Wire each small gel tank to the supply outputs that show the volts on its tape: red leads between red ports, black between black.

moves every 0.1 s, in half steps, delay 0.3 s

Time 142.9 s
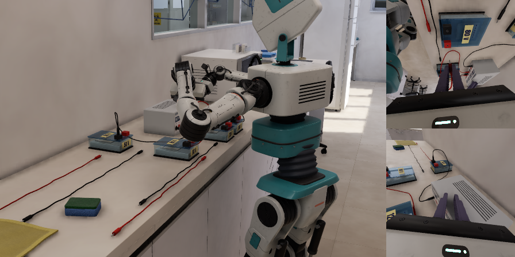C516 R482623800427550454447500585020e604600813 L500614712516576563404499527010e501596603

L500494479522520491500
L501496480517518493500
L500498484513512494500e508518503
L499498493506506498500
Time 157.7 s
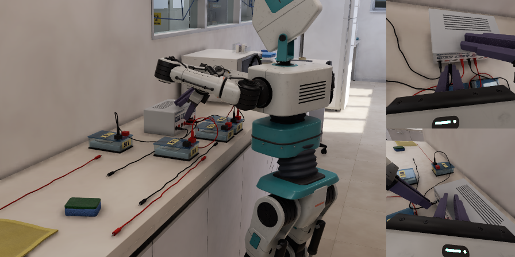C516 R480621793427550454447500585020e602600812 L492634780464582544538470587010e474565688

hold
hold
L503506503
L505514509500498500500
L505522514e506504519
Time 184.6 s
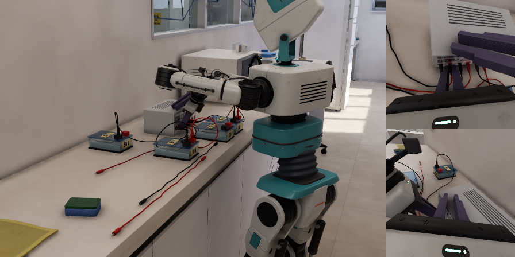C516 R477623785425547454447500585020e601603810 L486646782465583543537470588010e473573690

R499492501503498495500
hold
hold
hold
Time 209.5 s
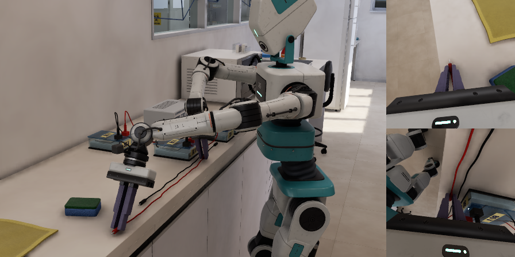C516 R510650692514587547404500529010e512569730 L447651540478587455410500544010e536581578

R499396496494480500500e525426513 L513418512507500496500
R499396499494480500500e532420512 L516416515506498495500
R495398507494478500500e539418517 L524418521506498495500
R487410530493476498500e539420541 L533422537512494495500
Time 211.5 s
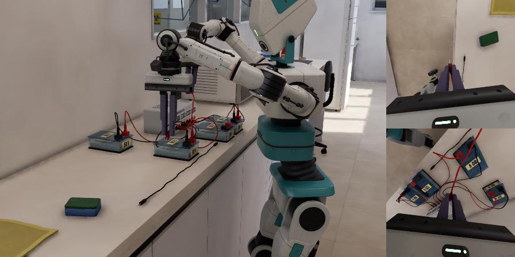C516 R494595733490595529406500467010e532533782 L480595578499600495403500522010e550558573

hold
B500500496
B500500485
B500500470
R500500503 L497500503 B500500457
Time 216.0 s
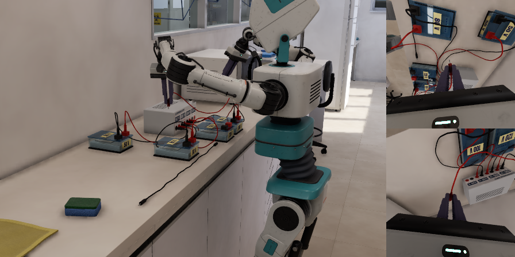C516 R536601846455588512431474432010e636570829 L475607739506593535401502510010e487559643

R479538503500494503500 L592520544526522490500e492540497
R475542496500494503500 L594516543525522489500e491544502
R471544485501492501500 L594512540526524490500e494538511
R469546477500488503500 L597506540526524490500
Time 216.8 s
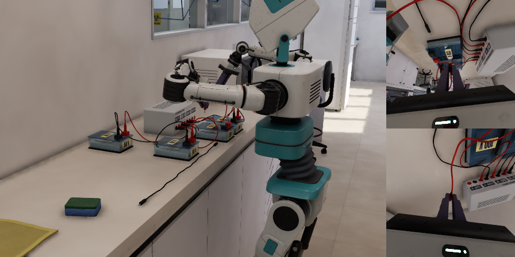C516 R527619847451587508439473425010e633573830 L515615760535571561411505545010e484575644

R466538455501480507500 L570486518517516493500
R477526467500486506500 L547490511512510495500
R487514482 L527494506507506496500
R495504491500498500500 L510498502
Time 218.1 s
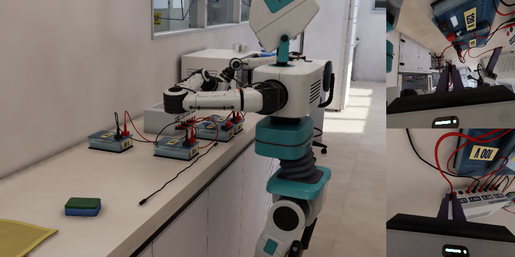C516 R514634832444583495463469412010e627575831 L543611768555550566423500564010e483587652

R493530483 L491558505e503526497
R491532481 L497548503
R491530481 L499536499500500500500
R491526484 L499528499
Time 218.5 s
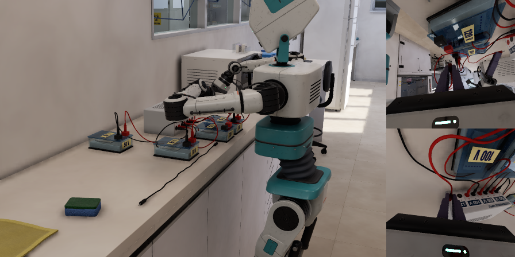C516 R512639829444583495463469412010e625574831 L540624770555550566423500564010e484593653

R489518491 L497530497499500501500
R487510498 L497536497494500502500
R487504503 L495540494493500504500
R487500506 L495544494
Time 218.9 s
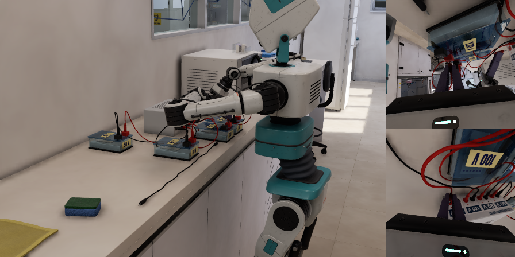C516 R510645825444583495463469412010e622575831 L540631770556549567423499564010e485598652

R487500506 L497538497
R487500506 L500534500
R491500505500500503500 L501526499
R496500504500500503500 L501516499493500504500
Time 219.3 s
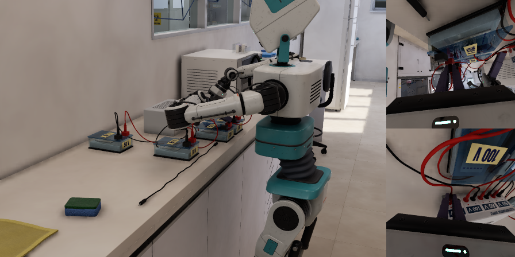C516 R508646826444583495463469412010e619575832 L540633770556549567423499564011e485600652

R496500504 L501510499494500502500
L500504500
hold
hold
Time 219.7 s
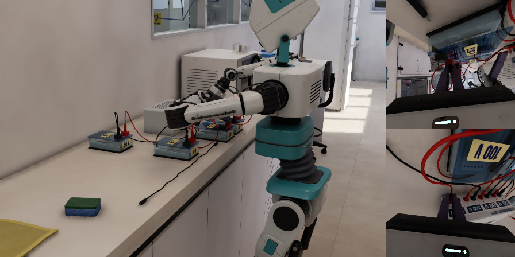C516 R507646826444582495463469412010e618575832 L540634770555549567423499564010e485600652

L500504500500502500510
hold
hold
hold
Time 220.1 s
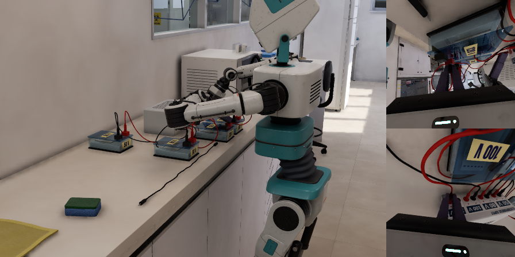C516 R507646826444583494463469412010e618575832 L540634770555550567423499564010e485600652

hold
L500500500
hold
hold
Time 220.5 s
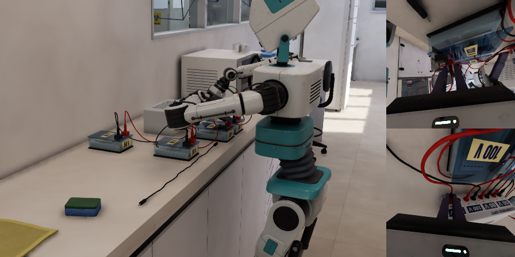C516 R507646826444583494463469412010e618575832 L540634770556550566424499565020e485600652

hold
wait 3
L495494494
L484480482
L477462475
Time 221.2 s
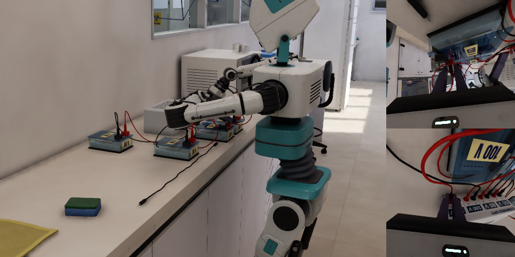C516 R507646826444583494463469412010e618575832 L540634770556550566424499565020e485600652

L479446476
L480428486500498500500e494456487
L476414503
L467426529499492499500
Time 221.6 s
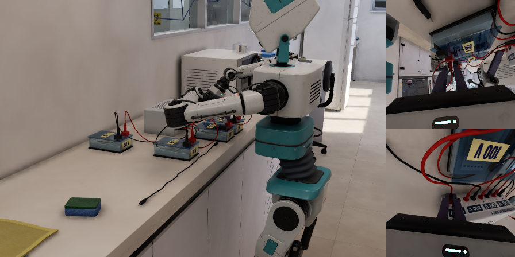C516 R507646826444583494463469412010e618575832 L537628766555550566423499564020e485598648

L451460559499484499500
L441486579500478500500
L438498587500476500500
L436502588501478501500
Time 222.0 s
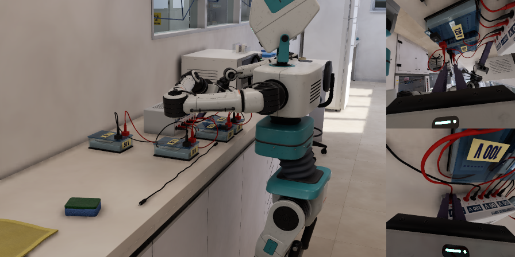C516 R507646826444583495463469412010e618575832 L530612769552551569420500561020e483589648

L436504588501478501500e509486556
Re497498500 L436504588503476500500e512484559
L435504587501476499500
L437504585500476500500
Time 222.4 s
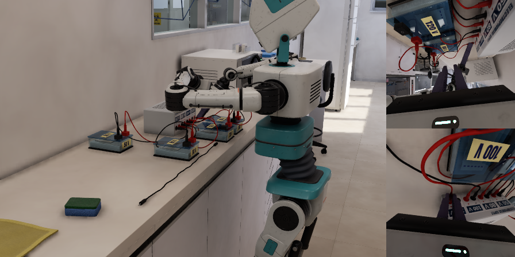C516 R507646826444583494463469412010e618575832 L517611788540551576412500547020e484586660

L436506588501476501500
L438506587501476501500
L440510583501476501500
L452524564501478501500
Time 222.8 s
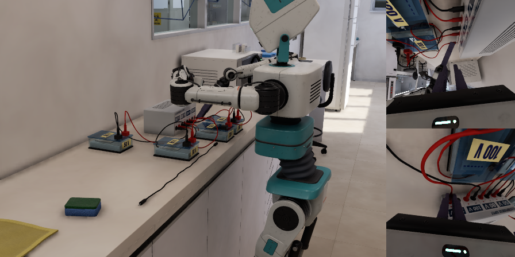C516 R507646826444583495463469412010e618574832 L503611807527550582405500531020e488584675

L474544534501482501500
L491554511501488501500
L496548501500494500500e500514500
R490498506 L497542500e501516501
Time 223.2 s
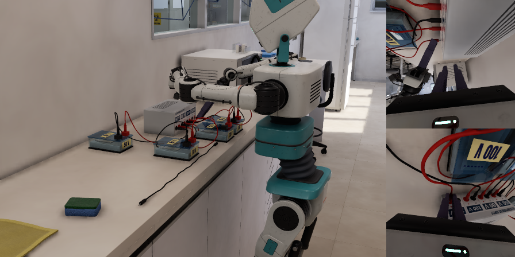C516 R507646826444582494463469412010e618574832 L493615822514550585401500516020e496584690

R478496511503500503500 L500540500e501518501
R471496515502502506500 L500536500
R466494516 L499538499
R468494518
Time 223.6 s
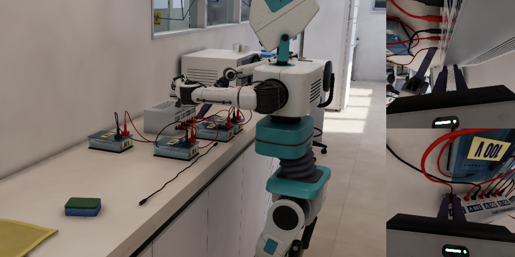C516 R506646826444583494463469412010e618574832 L492623823510549587401500512020e496588690

R474496515
R477496513
R483498507502502506500 L495538497
R488498505 L495526497
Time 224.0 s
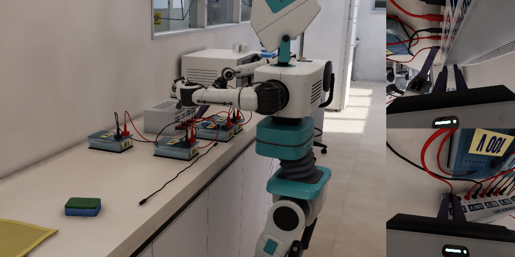C516 R505646827445583494463469412010e615574832 L493623823510547588401500512020e496590690

R496498504501500504500 L496504498
R497498503 L500494500
L501492501
hold
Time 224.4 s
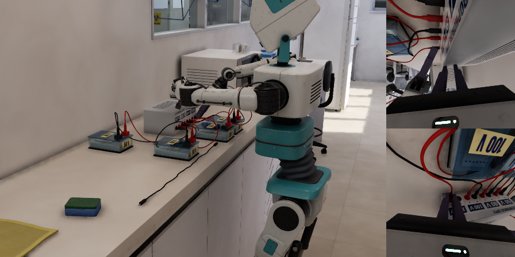C516 R505646827444583495463469412010e615574832 L492623823510548587401500512020e496589690

hold
L497500500
hold
hold
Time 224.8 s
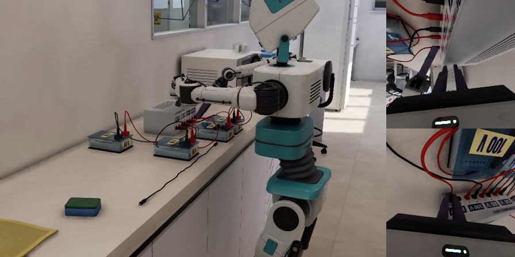C516 R505646827444582495463469412010e616575832 L492622823510550586401500512020e496587690

R497498503501500501510 L495488486499500501500
R497498503501500501507 L491472468496500501500
L482460446493500501500
R499500501 L477456429491502502500
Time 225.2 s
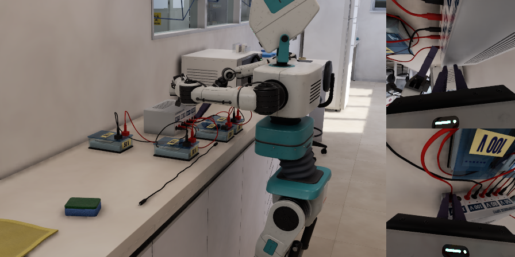C516 R505646827444582495463469412010e616575832 L492622822510550586401500512020e496587690

L471462416484504503500e474452437
L469474407480504504500
L468486406477504504500
R503498500 L465492403476502506500
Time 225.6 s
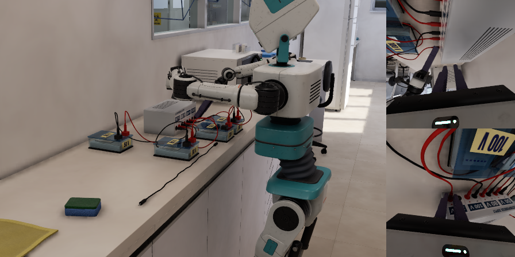C516 R504646827443582495464469412017e616575832 L487613809510555583401499512020e491580681

R508488501 L466494402476502506500
R518474503 L466496402476504506500e493472450
R528460502 L466496402476504503500e497470452
R534452502499502499500 L465496403476504503500
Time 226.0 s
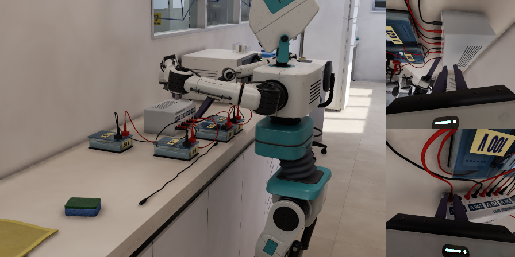C516 R505645827443582495463469412017e616575832 L480610788508569572401497514020e487571667

R540442502500508497500 L466494402476504506500
R544436504502514496503 L466494402476504506500
R546432497502516496500 L466496402476502506500
R545432490502518496500 L466498402476502506500e505478463
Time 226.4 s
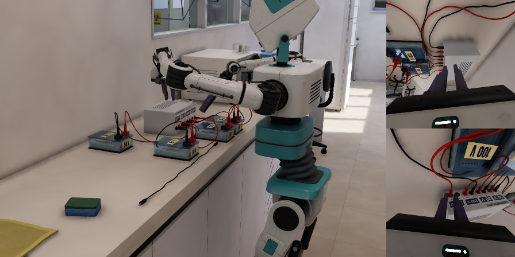C516 R511636828443582496462469413017e623574831 L472609767507580559402496517020e486566656

R534442481502522496500 L468500400476502506500e506476465
R523454472502526493500 L471500400477502504500
R514462461502528493500e476462497 L471504400477504504500
R510466457502528493500e470456497 L472506399476504506500
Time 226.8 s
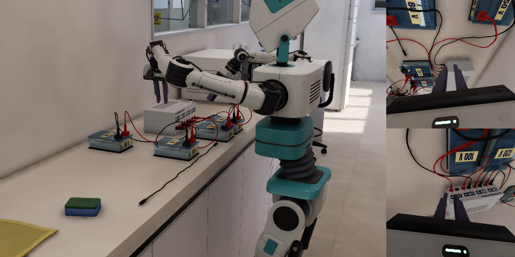C516 R521621826445584505450472418020e632573830 L465608745504590544402495520020e486562647

R507470454502530493500 L476504401476502506500
R506474449502530493500 L478506399476502506500
R503478446502530493500 L478508399477502504500
R502480442502530493500 L479512398479502503500e511496458
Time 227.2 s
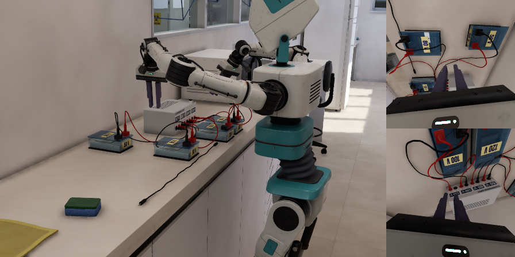C516 R524612818452586517432476431020e629567829 L459609722501596527403495523020e488559638

R500484436502530493500 L482512398480502504500e514496453
R500488428502528493500 L485512398480502504500
R499492423503528495500 L485516398480502504500
R498496422503530495500 L486518400480502504500
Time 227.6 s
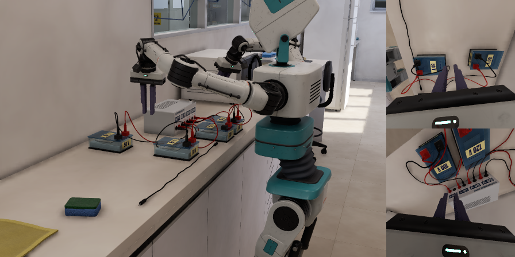C516 R525607806462588529417481448020e616555827 L454611700498599512403496525020e490558629

R496500420502530493500e412446436 L491518399481502503500
R496502420502530493500e416452430 L492520397481502503500
R495500422502530493500e421462426 L492520397480502504500
R495500422500530494500e425470425 L492522400480502504500
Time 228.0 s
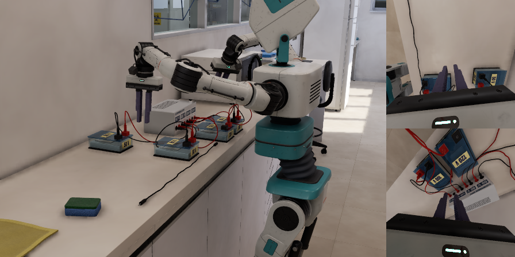C516 R525606789474588539407487467020e597542818 L451614678495600497404496528020e493560618

R498500422500530494500 L495522400481502503500
R498502422502528493500 L495522400481502503500
R495506425503528495500 L495522398480502504500
R496510429503528495500 L496524399480502504500e531520457
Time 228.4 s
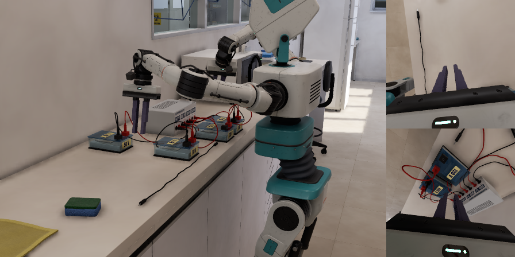C516 R524606771488588545401492490020e579533801 L449619655492598483405497530020e497564607

R498518438502528493500 L500526401480502504500e534520457
R499528445500528494500 L506526401481502506500
R500548449500520497500 L512528402483502505500
R503566455501510499500 L516530403486500502500
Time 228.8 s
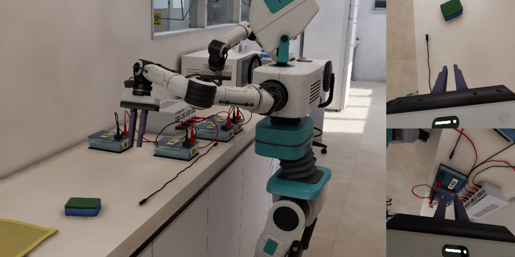C516 R523608755503587548401497512020e566532783 L448624633488595470405498532020e503569597

R503578468501506499500e467528465 L523532405489500502500
R503582476500504500500 L527534407490500501500
R504578483500504500500 L531534411491500502500
R504570489499504499500 L532532421493500501500
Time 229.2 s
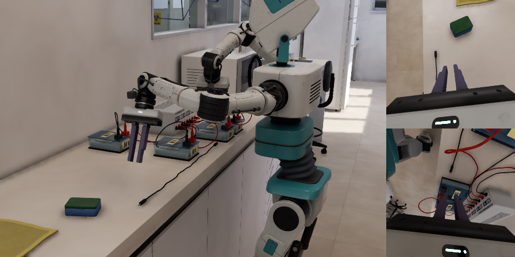C516 R523619744512587549403499525020e556537772 L451631611485590459405499533020e513576587

R503554492 L528524441494502500500
R502536493499502501500 L518516460496500501500
R500520497 L510508478
R500508500 L505504490
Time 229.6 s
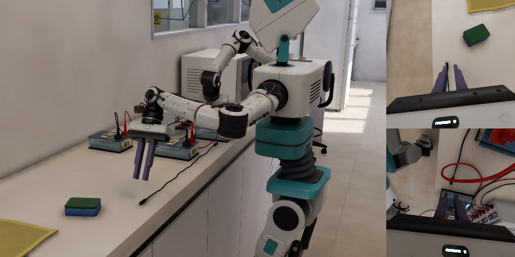C516 R524636741515586548404500528020e550544767 L458638592484587454406500533020e526586578

R500504500 L502502496
hold
hold
hold
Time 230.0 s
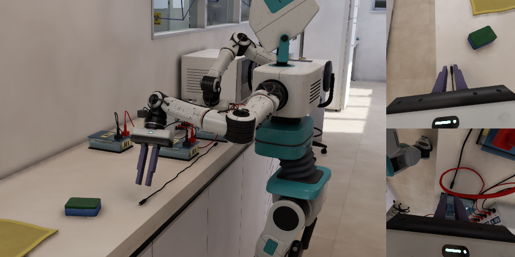C516 R524640740514587548404500529020e548547766 L460639588483587453406500533020e532589576

R499516499 L500518500
R499534496 L500536500e503508500
R499544496 L500544500
R499546496500498500500e485534495 L499546501500500500500
R499542499e484542506 L500542500
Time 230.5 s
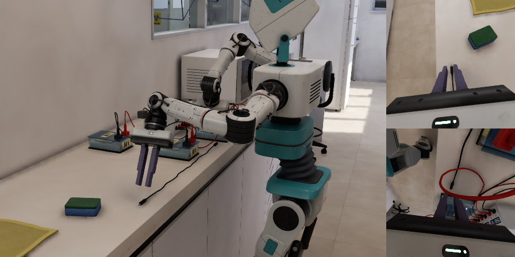C516 R524641740514587548404500529020e547548766 L460641588483587453406500533020e532589575

R499534501500500500500e488534508 L500534500
R500518500 L500520500
hold
hold
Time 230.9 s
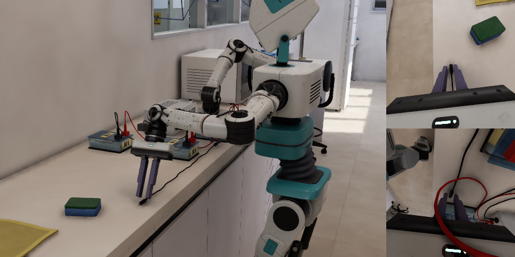C516 R524651739514587548404500528020e544555765 L460651588484587453406500533020e532590576

L500500500500500500480
hold
hold
hold
hold
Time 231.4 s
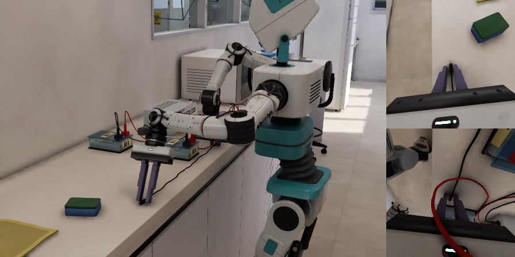C516 R524653739514587548404500528020e543557765 L460653588484587453406500533020e532590575

hold
R500502500500500500480
hold
R500500500
hold
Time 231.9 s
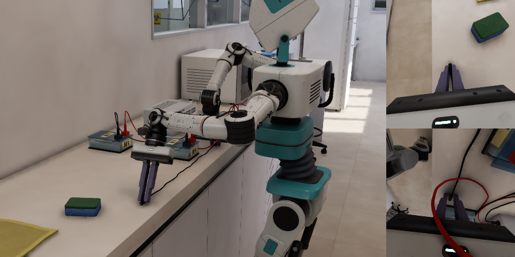C516 R524653739514587548404500528020e543557765 L460653588484587453406500533010e532590575

hold
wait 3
R513484494 L503484500503500503500
R526466487500500503500 L507466502507502507500
R539444481500500506500 L511446506512502511500
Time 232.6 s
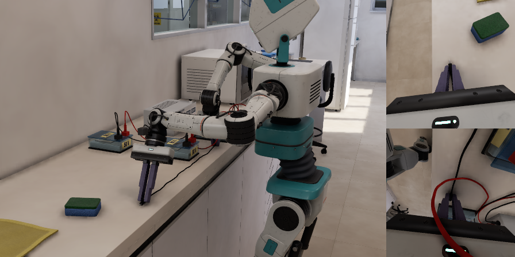C516 R524653739514587548404500528010e543557765 L460653588484587453406500533010e532590575

R548428479500500506500 L512428511516502512500
R541420483500500506500 L504418520523504514500
R527418492500500506500 L493416528529508515500
R516416500500500506500 L484414536532510512500
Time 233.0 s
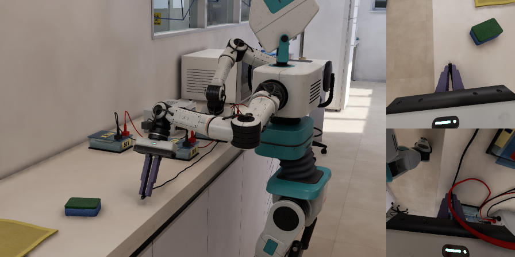C516 R529646737512587548404498528010e546552766 L461646589479588458406494534010e537593574

R508414503500498506500 L478412541533508511500
R504412504500498506500 L473410542533508513500
R504414507500498506500e540456515 L473412542533510513500
R504418510500498506500 L475416544533510513500
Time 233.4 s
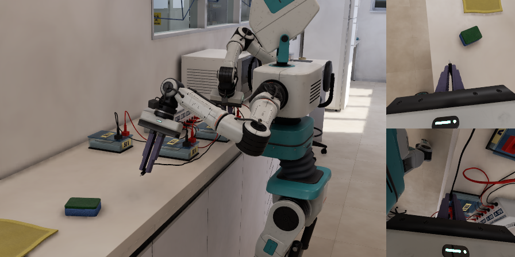C516 R536628735507588547404492528010e553540769 L461628594468592478410477536010e541596573

R500424518501498507500e549456516 L476422548533508513500
R494432535501498507500e557454522 L477434555528506507500
R490438555500496506500e563458532 L478448565523506499500
R481452575500494506500e564472548 L478466575513504488500
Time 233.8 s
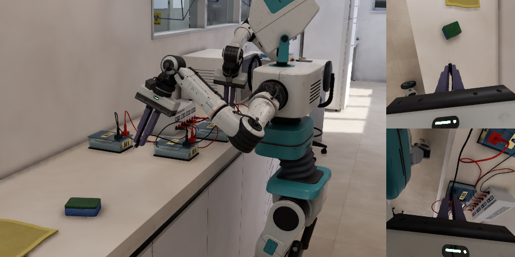C516 R537609736501589546404488526010e561531773 L455608604458591505415459534010e536594574

R476466591501492504500e553492563 L481482581507502481500
R474476600501492504500e541510571 L481494581503502479500
R474482603501492504500e538518573 L482500582503502479500
R474488603501492504500e538524568 L486502584501502477500
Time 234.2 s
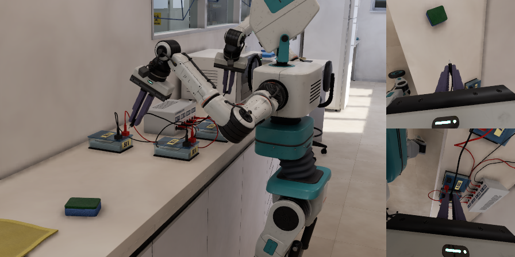C516 R534595747495589546404483523010e575523781 L450596618460589522416455529010e527586577

R474492603501492504500e540526563 L492500587503502479500
R478500605503492503500 L497502596506500479500
R482508604503490503500 L501500601511498479500e459462547
R484516600503490500500 L506500604519496483500e472474535
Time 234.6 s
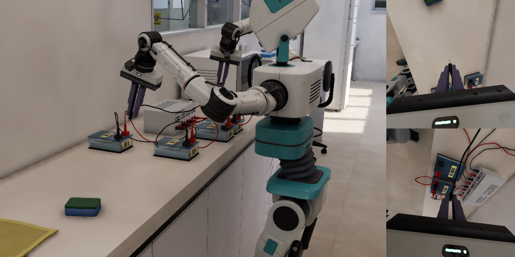C516 R529591770490589545403480517010e584526797 L446595636476594524410470530010e515573585

R489522593501490499500 L512498604528494486500e483490520
R490528586503488497500 L516498603531494486500
R495532582503488497500 L519498603531494486500
R496538581503490497500 L523498605529494488500
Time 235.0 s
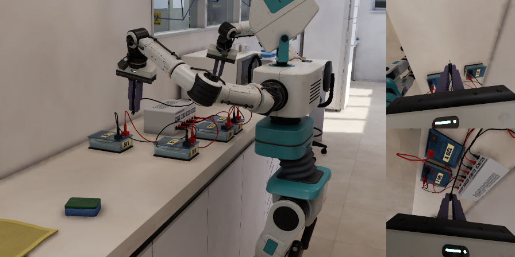C516 R524593793485588545403479510010e593534810 L447596659491595531405482527010e506565595

R498538579503490497500 L525496604528492489500
R497538578502488496500 L526498602529492488500e492504509
R498538576500488497500 L529500602529494488500
R500538572501490499500 L532502600529494488500
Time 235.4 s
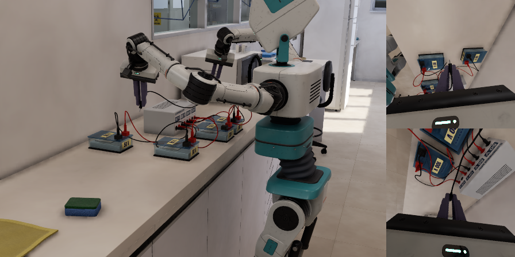C516 R523600812484588545402481501010e599543819 L451595682498586551403487519010e502565599

R500538564503488497500 L539506599529494488500
R501534552501482499500 L548510594523498490500
R505532541501476501500 L553514590517502493500e486504518
R508530533500472503500 L558518587513508497500e483498526
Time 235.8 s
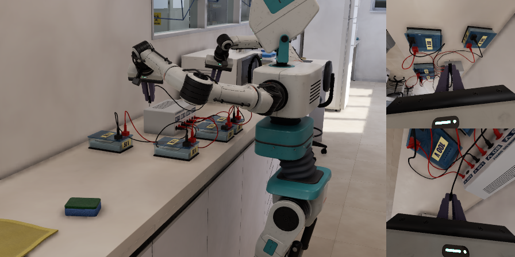C516 R523609828482588544402484492010e606551825 L457596705503574567401494512010e500567602

R510530523498468504500 L564522582507512499500e478496535
R509528513497466505500 L568526576504512499500e478498538
R511524506497466505500 L572528572504512499500e479498540
R511522504498466504500 L572530570504512499500e480496541
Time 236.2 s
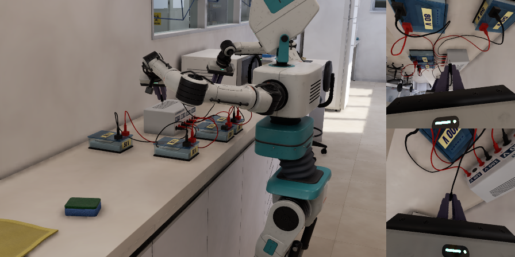C516 R524616838475588540404484475010e614559828 L469599725508564577401498512010e496568607

R511524504498466504500 L574530568504512499500
R508526503497466505500 L577530566504514499500
R504524499497466505500 L583526560506514498500
R495522491498464504500 L589520549506514498500
